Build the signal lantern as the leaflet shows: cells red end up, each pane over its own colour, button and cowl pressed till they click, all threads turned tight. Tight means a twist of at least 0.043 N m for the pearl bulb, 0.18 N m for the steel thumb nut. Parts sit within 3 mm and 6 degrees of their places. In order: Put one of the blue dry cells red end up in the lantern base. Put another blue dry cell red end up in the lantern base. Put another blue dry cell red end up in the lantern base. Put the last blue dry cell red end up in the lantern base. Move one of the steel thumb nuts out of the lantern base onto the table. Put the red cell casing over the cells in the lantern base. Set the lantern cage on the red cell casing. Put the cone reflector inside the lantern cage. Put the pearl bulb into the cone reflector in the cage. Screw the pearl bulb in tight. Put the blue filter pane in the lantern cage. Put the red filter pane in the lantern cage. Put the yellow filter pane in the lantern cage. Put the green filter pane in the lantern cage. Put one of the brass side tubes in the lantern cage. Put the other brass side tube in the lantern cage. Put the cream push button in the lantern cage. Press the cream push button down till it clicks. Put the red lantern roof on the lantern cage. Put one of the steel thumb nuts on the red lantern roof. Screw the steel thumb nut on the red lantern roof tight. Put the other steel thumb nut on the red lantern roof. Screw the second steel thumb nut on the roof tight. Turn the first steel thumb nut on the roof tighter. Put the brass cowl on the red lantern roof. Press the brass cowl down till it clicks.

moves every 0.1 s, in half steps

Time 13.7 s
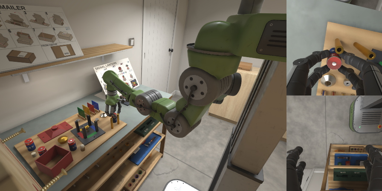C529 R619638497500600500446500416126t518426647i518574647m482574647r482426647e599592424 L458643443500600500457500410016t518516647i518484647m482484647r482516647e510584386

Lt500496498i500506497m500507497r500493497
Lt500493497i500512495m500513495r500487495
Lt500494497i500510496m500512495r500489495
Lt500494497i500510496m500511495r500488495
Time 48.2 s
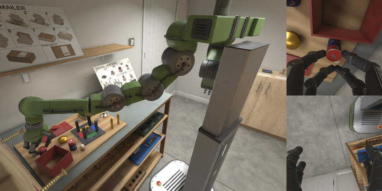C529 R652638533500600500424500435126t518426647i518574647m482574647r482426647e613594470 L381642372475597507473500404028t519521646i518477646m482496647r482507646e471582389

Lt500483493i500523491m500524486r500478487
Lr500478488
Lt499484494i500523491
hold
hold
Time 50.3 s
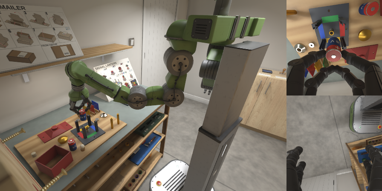C529 R652638533500600500424500435126t518426647i518574647m482574647r482426647e613594469 L418618422483597519422499437027t519520646i518477646m482496646r482507646e497591409

L560482595502532499500i499523491
L559484596502530499500i499523491
L559486596504530499500i499523491
L559486593504530499500i499523491
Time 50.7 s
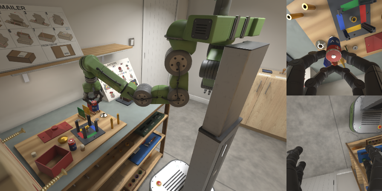C529 R652638533500600500424500435126t518426647i518574647m482574647r482426647e613594469 L430615441488596523411500455027t519520646i518477646m482496646r482507646e504590415

L559486593503532500500i499523491
L559488593502532499500i499523491
L561488592502530499500i499523491
L561488592502530499500i499523491
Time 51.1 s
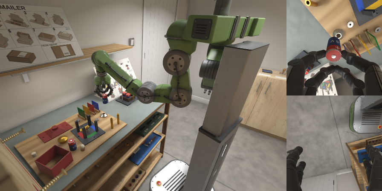C529 R652638533500600500424500435126t518426647i518574647m482574647r482426647e613594469 L443612461493596526403500475027t519520646i518477646m482496646r482507646e510589420

L561488592503530500500i499523491
L562490591503530500500i499523491
L561490589502530499500i499523491
L561488589502530499500i499523491
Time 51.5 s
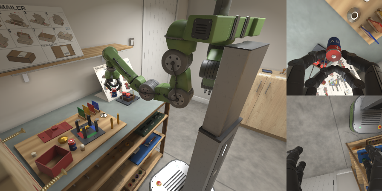C529 R652638533500600500424500435126t518426647i518574647m482574647r482426647e613594469 L455611480499596527400500497027t519520646i518477646m482496646r482507646e513588426

L561490589502530499500i499523491
L562492591502528499500i499523491
L562496591500528500500i499523491
L562500591500530500500i499523491
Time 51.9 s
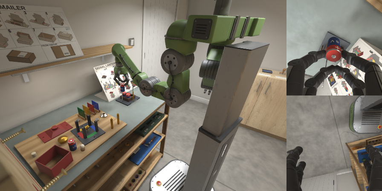C529 R652638533500600500424500435126t518426647i518574647m482574647r482426647e613594469 L468610499505596526401500517027t519520646i518477646m482496646r482507646e514587434

Re500502500 L560510590500532500500i499523491e506490544
L554520590500532500500i499523491e503494546
L548538585501530502500i499523491e503506546
L539552576501528502500i499523491
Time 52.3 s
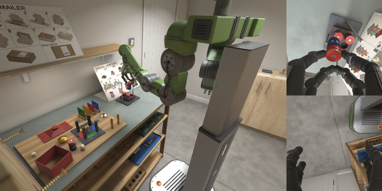C529 R652638533500600500424500435126t518426647i518574647m482574647r482426647e613594470 L479616517510597524408500539027t519520646i518477646m482496646r482507646e514586444

L529562564500526500500i499523491
L519562548502522499500
L511556527503512500500
L503542510503504500500
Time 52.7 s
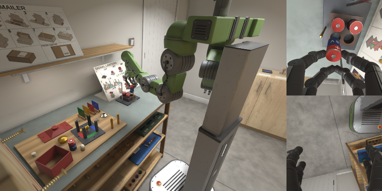C529 R652638533500600500424500435126t518426647i518574647m482574647r482426647e613594470 L483628527513597522414501550027t519520646i518477646m482496646r482507646e514590450

L499522498
L499506496
L499498496501500502500
hold
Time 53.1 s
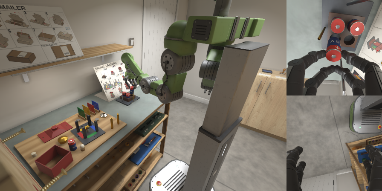C529 R652638533500600500424500435126t518426647i518574647m482574647r482426647e613594470 L483630526513597523414500551027t519520646i518477646m482496646r482507646e514592450

hold
L499502498
L498506497
L498510497502500499500
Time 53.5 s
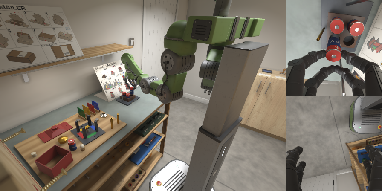C529 R652638533500600500424500435126t518426647i518574647m482574647r482426647e613594470 L483631527513597523414500551027t519520646i518477646m482496646r482507646e514592450

L498510497503500500500
L498508497
L498508497
L500508497
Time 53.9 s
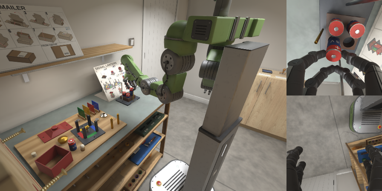C529 R652638533500600500424500435126t518426647i518574647m482574647r482426647e613594470 L482634526513596524414499551027t519520646i518477646m482496646r482507646e514594449

L500510497
L500510497
L500510497502500499500
L500508497
